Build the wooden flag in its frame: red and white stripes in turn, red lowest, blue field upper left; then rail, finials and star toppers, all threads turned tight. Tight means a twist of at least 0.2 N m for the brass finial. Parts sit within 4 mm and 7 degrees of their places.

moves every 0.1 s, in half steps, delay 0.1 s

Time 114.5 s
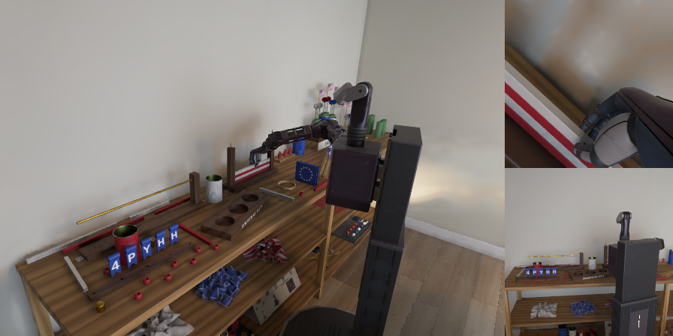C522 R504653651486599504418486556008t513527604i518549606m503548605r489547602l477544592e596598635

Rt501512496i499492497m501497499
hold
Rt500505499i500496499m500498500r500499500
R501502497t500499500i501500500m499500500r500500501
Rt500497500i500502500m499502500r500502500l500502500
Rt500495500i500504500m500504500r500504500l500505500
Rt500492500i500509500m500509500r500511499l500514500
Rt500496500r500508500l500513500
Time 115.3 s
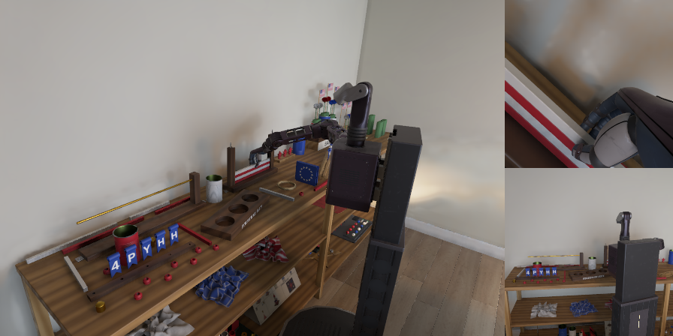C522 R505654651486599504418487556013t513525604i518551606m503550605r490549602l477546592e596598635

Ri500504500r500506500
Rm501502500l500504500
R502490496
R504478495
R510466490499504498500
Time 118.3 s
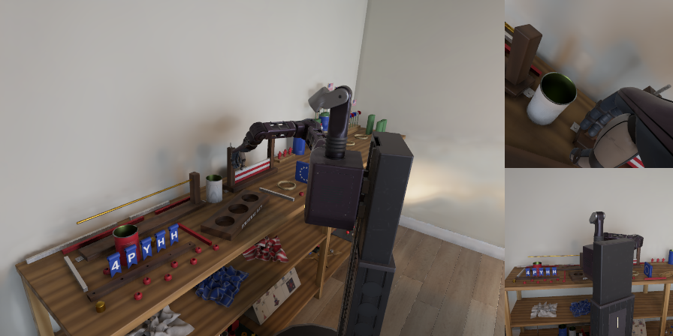C522 R485632585499600493423504564025t513521604i518557606m504558605r490558602l477559592e567592605

B506511508
B514524516
B520537526
B525547532
B527551535
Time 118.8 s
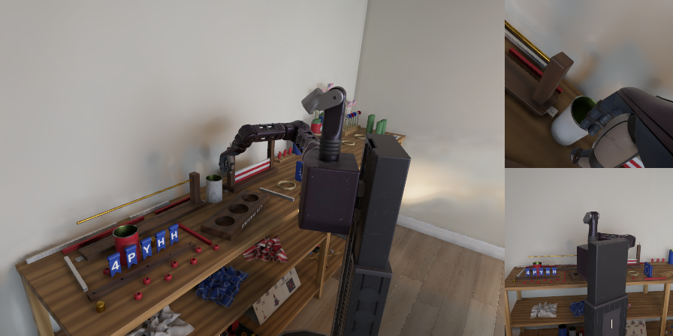C522 R470632569499600492420504559025t513521604i518558606m504558605r490558602l477559592e552592595

B526549533
B523542530
B517532523
B511520514
B505509506
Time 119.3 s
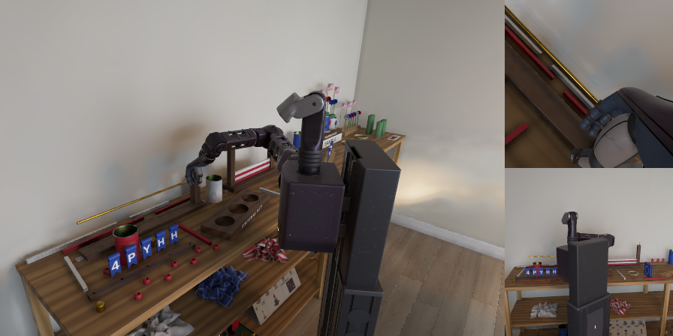C522 R444632537500600493414504550025t513521604i518558606m504558605r490558602l477559592e521592570

B507508507
B515518515
B524530524
B531539531
B535544535
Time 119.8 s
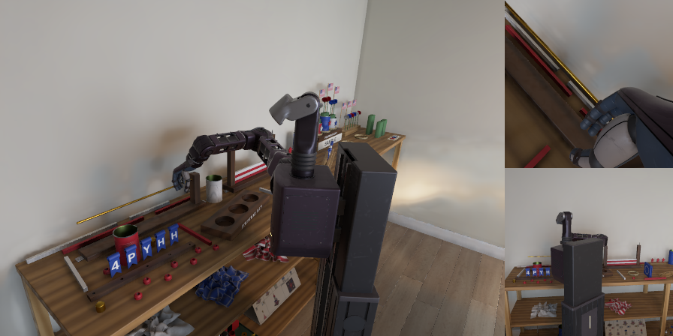C522 R431632522500600492411503545025t513521604i518557606m504558605r490558602l477559592e507592560

B535544534
B531539530
B525531525
B516521517
B507509507
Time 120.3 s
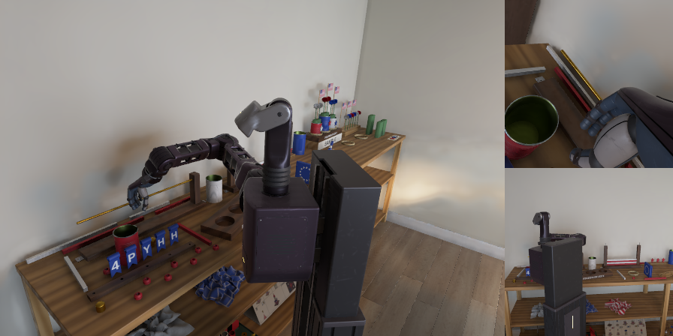C522 R405632486501600493406504535025t513521604i518558606m504558605r490558602l477559592e477592533

hold
hold
hold
hold
hold
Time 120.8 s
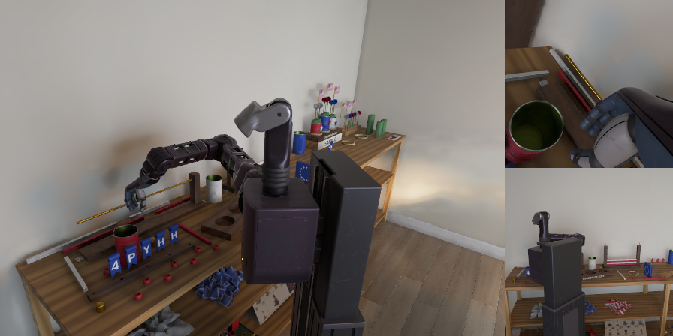C522 R405632485501600492406504534025t513521604i518557606m504558605r490558602l477559592e474592530

hold
hold
R484496505498504498500t500497500i500503500m500503500r500503500l500503500
R463494513498508496500
R447492518497512492500l500503500e471474482
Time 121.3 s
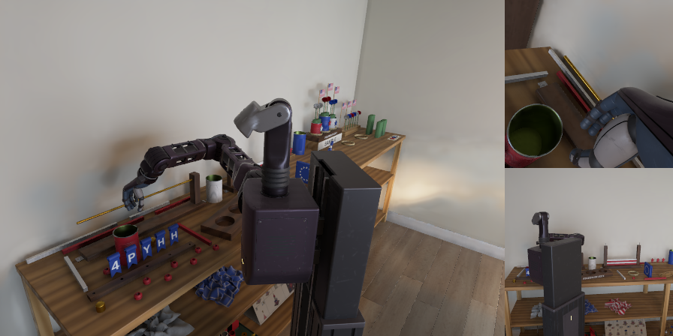C522 R403631486502600491407505536027t513519604i518559606m504559605r490560602l477561592e473592529

R438492525495516490500e466460476
R424486532493518492500e455458467
R414488536493520492500e447468460
R409498539493522490500
R409516541493520490500
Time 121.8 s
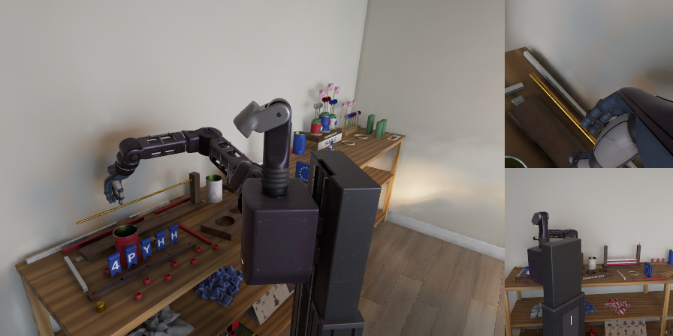C522 R383629494509598485414515549030t513518604i518560606m504561605r490561602l477563592e462583522

R421542538496514494500
R438566535498510498500
R456580529
R470586522
R483580515
